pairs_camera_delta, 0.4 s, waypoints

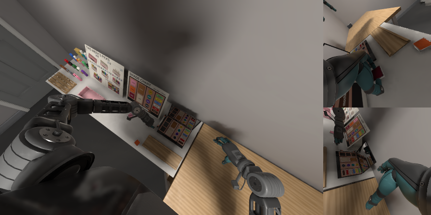R 317 238 587, -1 35 94, -18 -92 35, 96, tips 15 -12 123, 21 106 124, 4 106 125, -13 107 122. L -102 135 879, -1 31 95, -80 -58 18, 20, tips 17 -22 107, 17 -70 107, 7 -44 64, -10 -41 58. Base. Head 35 69. Camera 897, 0 -36 -93

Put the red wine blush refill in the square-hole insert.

R: position x=+0 y=+0 z=+0 thumb thumb_x=+0 thumb_y=+0 thumb_z=+0 index index_x=+0 index_y=+0 index_z=+0 ring ring_x=+0 ring_y=+0 ring_z=+0 | L: position x=+93 y=+24 z=-6 rotation rx=+3.9 ry=-1.1 rz=-2.9 grip=-15 thumb thumb_x=+0 thumb_y=-6 thumb_z=-2 index index_x=+1 index_y=+7 index_z=-2 middle middle_x=+0 middle_y=-1 middle_z=-2 ring ring_x=+0 ring_y=+0 ring_z=+0 | base forward=+0 left=+0 turn_left=+0.0
